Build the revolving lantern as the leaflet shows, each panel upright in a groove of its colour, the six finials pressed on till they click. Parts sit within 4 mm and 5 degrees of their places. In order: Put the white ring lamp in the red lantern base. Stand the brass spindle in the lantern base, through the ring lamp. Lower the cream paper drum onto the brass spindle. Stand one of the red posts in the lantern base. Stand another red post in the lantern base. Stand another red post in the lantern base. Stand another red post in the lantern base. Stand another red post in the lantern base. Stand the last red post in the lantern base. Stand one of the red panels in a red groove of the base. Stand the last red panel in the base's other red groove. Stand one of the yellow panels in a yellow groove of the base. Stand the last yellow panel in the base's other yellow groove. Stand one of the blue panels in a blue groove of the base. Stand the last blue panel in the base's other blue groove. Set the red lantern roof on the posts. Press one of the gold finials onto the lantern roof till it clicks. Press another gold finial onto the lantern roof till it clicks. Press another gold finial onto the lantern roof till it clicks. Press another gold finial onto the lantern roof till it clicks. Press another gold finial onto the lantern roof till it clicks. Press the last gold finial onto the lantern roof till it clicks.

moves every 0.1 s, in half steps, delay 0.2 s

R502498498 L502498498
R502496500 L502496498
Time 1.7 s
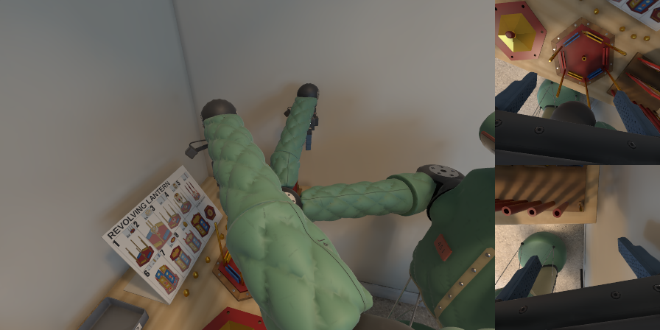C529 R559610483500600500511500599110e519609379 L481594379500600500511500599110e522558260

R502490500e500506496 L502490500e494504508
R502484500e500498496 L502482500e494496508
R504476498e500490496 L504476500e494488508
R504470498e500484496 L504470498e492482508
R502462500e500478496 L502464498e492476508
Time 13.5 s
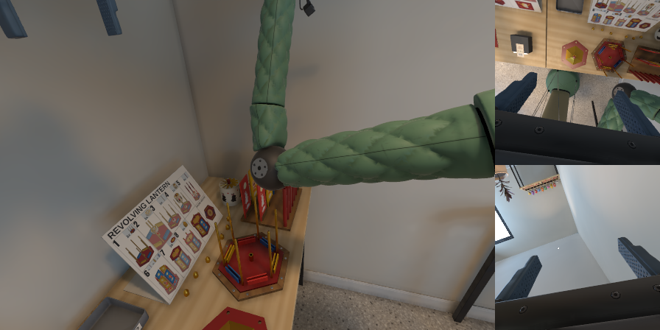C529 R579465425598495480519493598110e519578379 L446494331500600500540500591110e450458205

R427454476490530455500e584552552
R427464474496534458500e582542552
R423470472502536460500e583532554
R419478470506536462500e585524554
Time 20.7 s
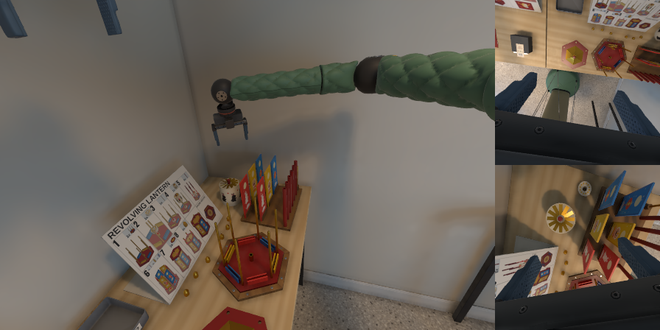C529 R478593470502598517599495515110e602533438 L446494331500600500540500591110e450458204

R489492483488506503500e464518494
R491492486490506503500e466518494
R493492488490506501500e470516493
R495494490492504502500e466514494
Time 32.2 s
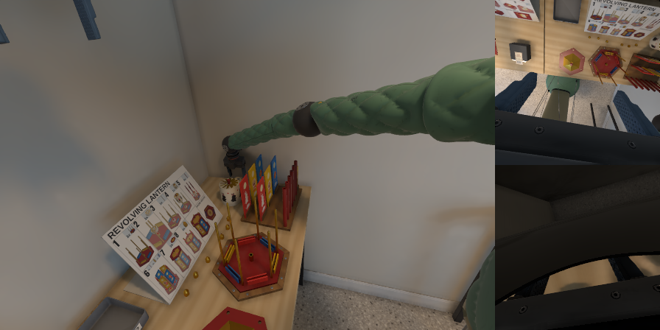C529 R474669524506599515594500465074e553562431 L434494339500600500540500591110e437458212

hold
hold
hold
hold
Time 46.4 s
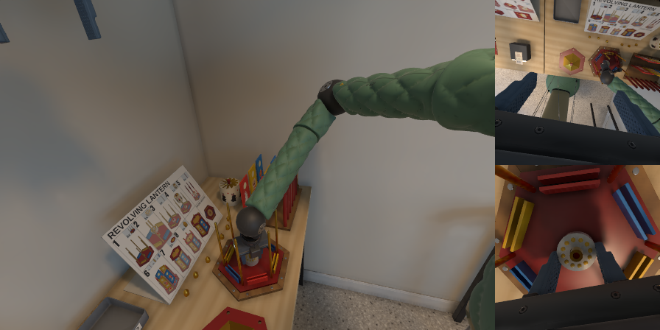C529 R489672386493598519595500531049e575549442 L434494339500600500540500592110e437458213

hold
R500494498
R500472496
R500444496
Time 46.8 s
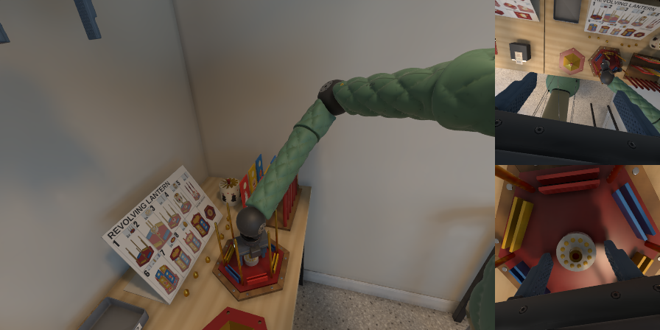C529 R489672386494598518595500531074e575549442 L434494339500600500540500591110e437458213

R500414496e508464506
R502396498e514454509
R504384500500502500500e523450511
R508386504500504498500e529454511
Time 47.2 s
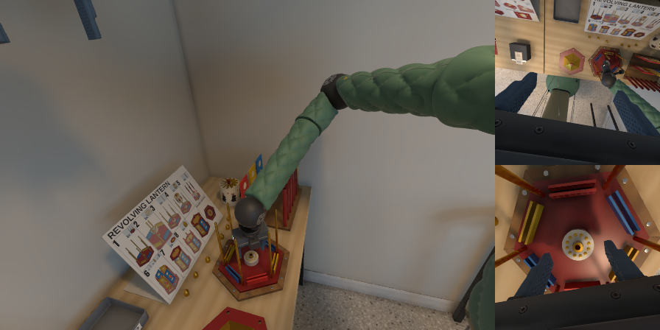C529 R489660385493598519595500531074e578545443 L434494339500600500540500591110e437458213

R513390517498506498500e540458510
R520394531498506498500e554456511
R532404548496506498500e572462510
R541412562496508498500e582468506
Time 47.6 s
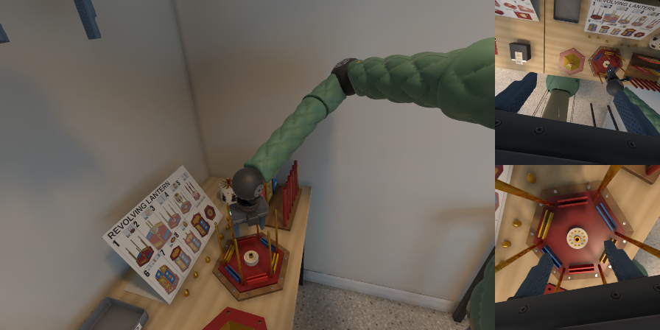C529 R491635389495598518596500528074e590532446 L434494339500600500540500591110e437458213

R547430570496510500500e588476502
R550440579496510500500e590482498
R554452583496510498500e592486497
R556464587496510498500e590496493
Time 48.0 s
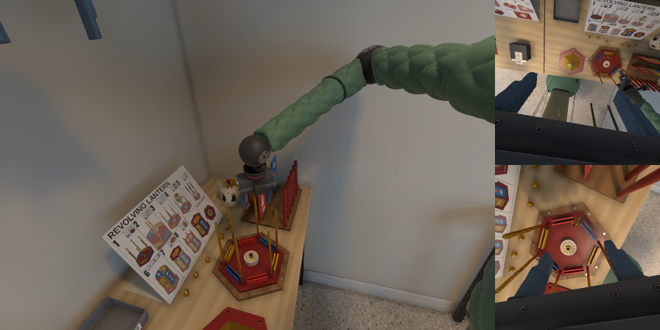C529 R500619404496599515597501522074e611526447 L434494339500600500540500591110e437458213

R556470591496510498500e583496490
R559478593498510498500
R560486591498510500500
R559492593496510500500
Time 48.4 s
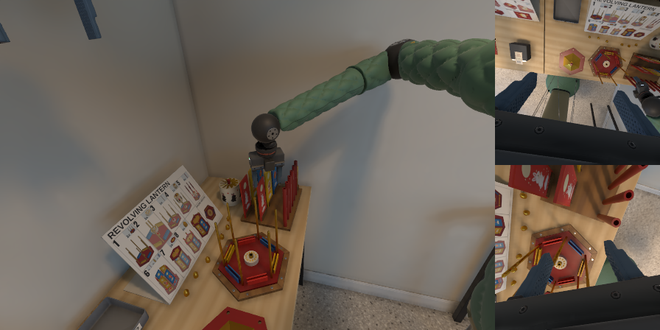C529 R512614423498599512599500515074e631525445 L434494339500600500540500592110e437458213

R559498593496508500500
R559504593496508500500
R559510593496510498500
R557514593496510500500
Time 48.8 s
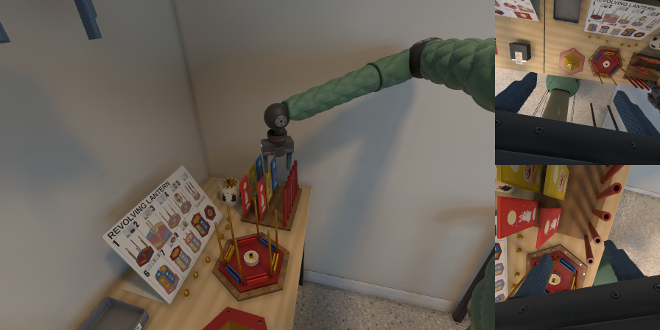C529 R524614443499600509600500509074e647525441 L434494339500600500540500591110e437458212

R557520593498510500500
R558526591498510500500
R556532587496510500500
R554538585496510500500
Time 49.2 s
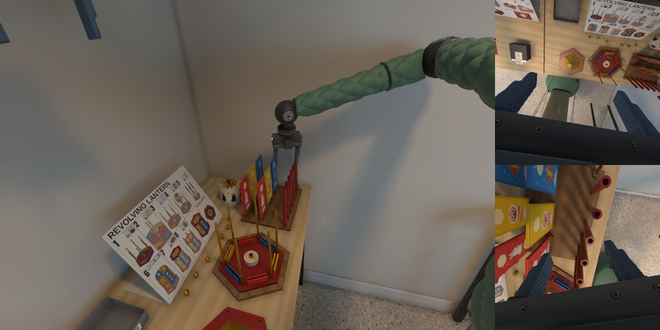C529 R535619462500600506600500502074e655526438 L434494339500600500540500592110e437458212

R552548581496510500500
R550556577498508500500
R543570564498508500500
R535578554498508500500
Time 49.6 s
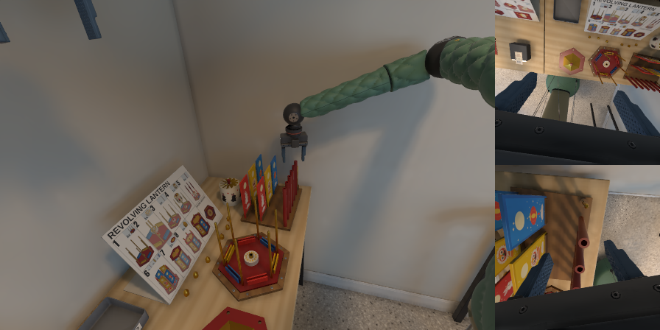C529 R546629480500600502600500495074e657526437 L434494339500600500540500591110e437458212

R522570533498508500500
R511554515
R506530502500502500500
hold
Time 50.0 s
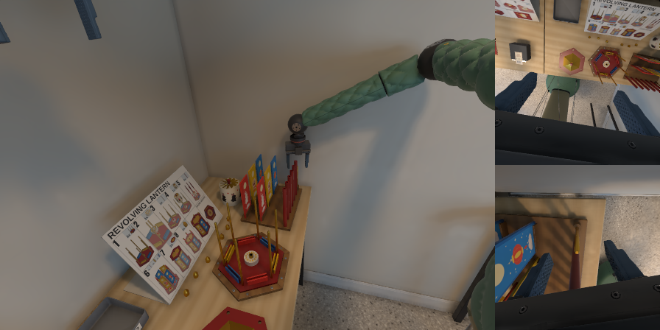C529 R551644488501600500600500490074e652527439 L434494339500600500540500591110e437458212

hold
hold
hold
hold
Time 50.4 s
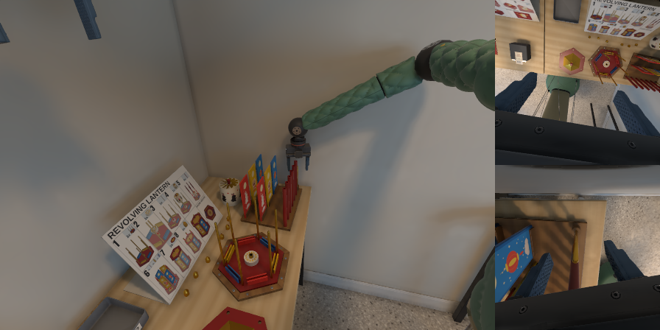C529 R551645488500600500600500490074e651528439 L434494339500600500540500591110e437458212

R500498498500500500460
R500496498500500500460
R500496496500500500460
R502494496500500500460
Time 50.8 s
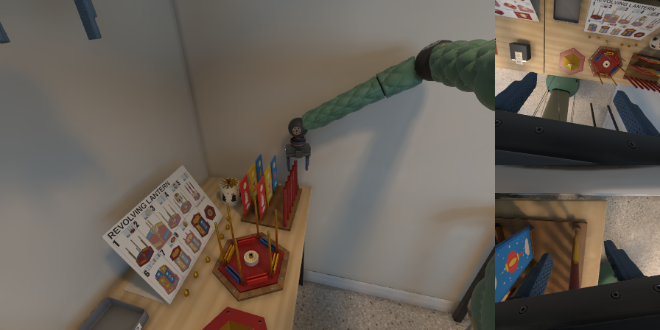C529 R551646489500600500600500490066e651528439 L434494339500600500540500592110e437458212

R502496496500500500466
hold
hold
hold
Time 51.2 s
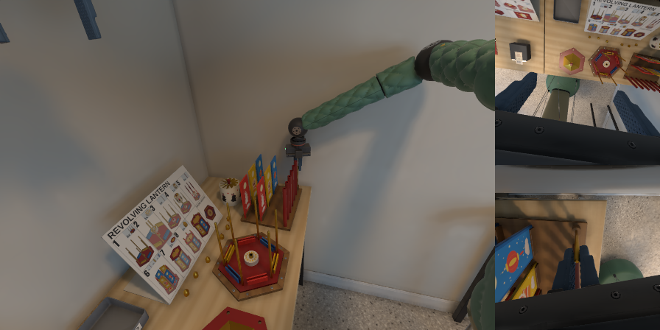C529 R551646488500600500600500490007e651528439 L434494339500600500540500591110e437458212

R502484498
R502460496
R502428496
R502402496
R502386496
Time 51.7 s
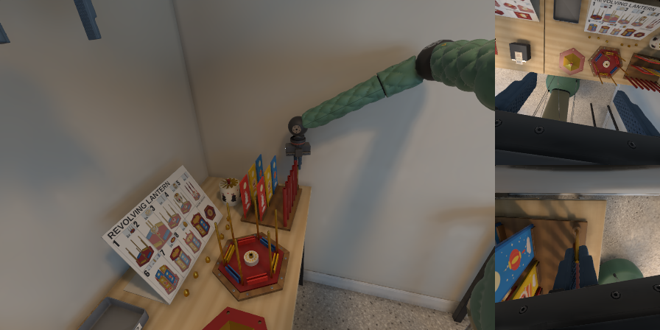C529 R551641488500600500600500490007e654527438 L434495339500600500540500591110e437458212

R500380496
R500382496
R496386496500498500500
R493386488500494500500
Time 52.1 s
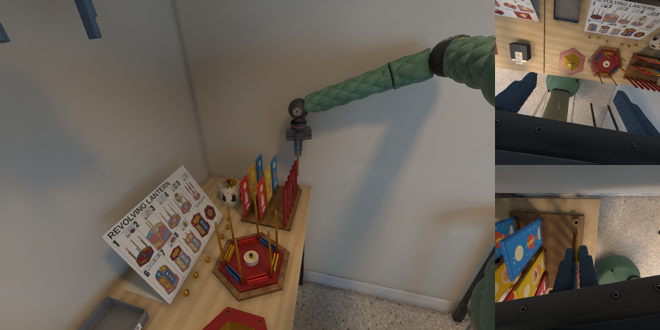C529 R551619488500600500600500490007e662524435 L434494339500600500540500592110e437458212

R483392471500488500500
R474406453500484500500
R463420432500482500500
R452440418500480500500
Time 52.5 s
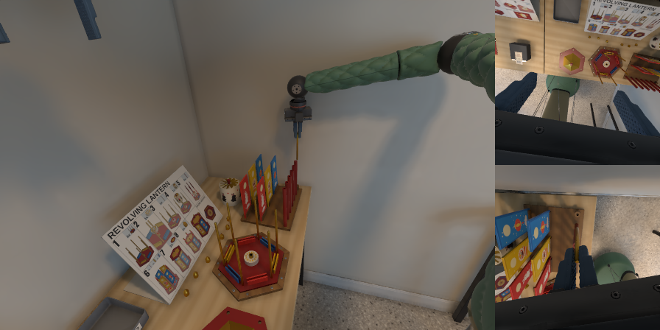C529 R549597485500600501600500496007e665523434 L434494339500600500540500592110e437458212

R447464407500480500500
R445484405500480500500
R441498401498480500500
R441508401498480500500
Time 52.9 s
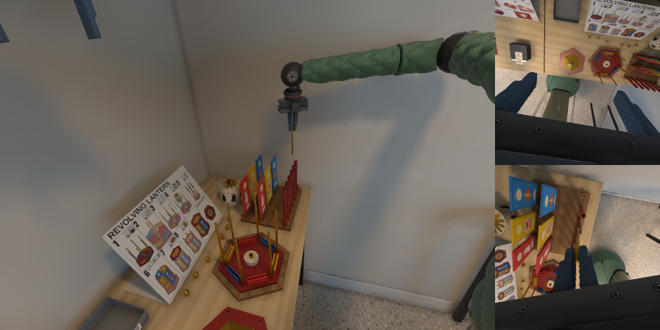C529 R539587468500600501600500510007e661523435 L434494339500600500540500592110e437458212

R443516401500480500500
R443520401500480500500
R445524405500482500500
R445532405500482500500e427506524 Le499506522
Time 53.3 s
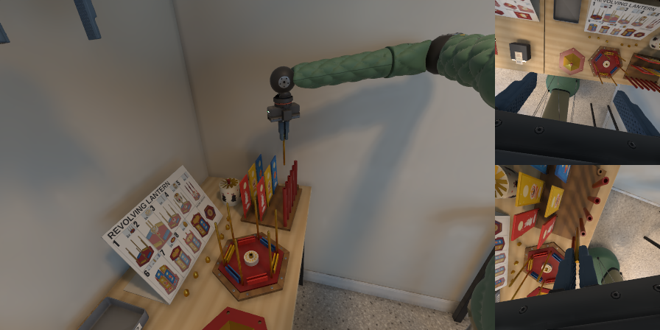C529 R527590449500600501597499524007e652524439 L434494339500600500540500591110e437458212

R446534409500484502500e425504524
R443538403498482502500e415504524
R445546403500480500500
R448546411500482500500
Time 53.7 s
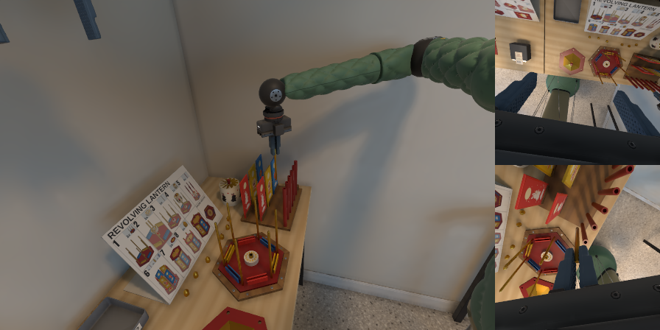C529 R515597430500600501593500536007e638525443 L434494339500600500540500592110e437458212

R450550411500482500500
R452550416498484500500
R452556416500484500500e399520511
R452558418500482502500e396518507
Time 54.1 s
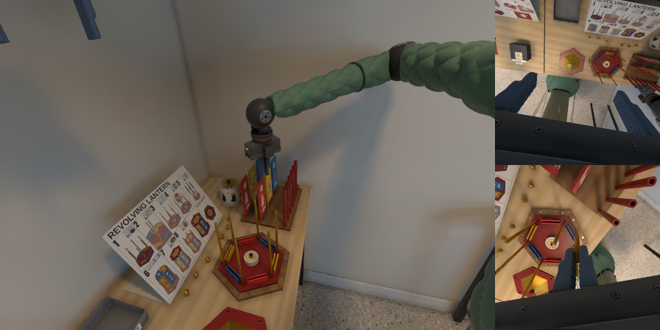C529 R506606414500600501589499546007e626527446 L434494339500600500540500591110e437458213

R452564418500482502500e394528503
R458568424500482500500e400536499
R461574432500482500500e406540495
R469574444500482502500e418538492
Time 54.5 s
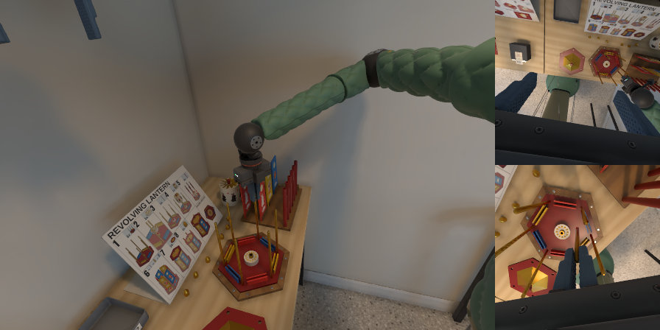C529 R495621396500600500582500558007e603533447 L434495339500600500540500591110e437458213

R482564463500486502500e442530493
R493540482500492500500
R498518492500496500500
hold
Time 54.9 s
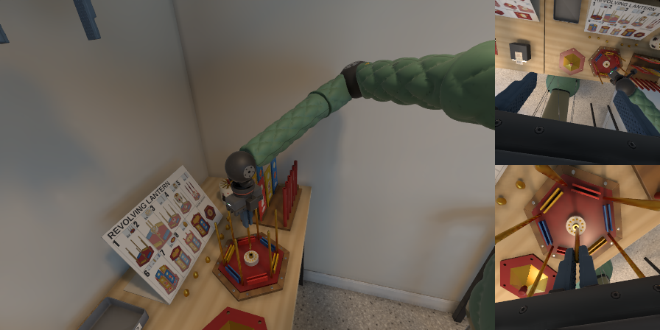C529 R489635387500600500575500566007e592538446 L434495339500600500540500591110e437458213

hold
hold
hold
hold
